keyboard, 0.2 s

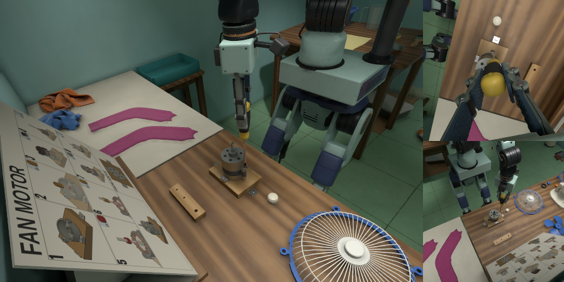R 46 321 486, 3 100 -2, -29 -1 -96, 31. Base. Camera 1338, -6 63 78, 100 10 0

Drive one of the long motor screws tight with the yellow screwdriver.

> d1 r2 s3 q24 x10
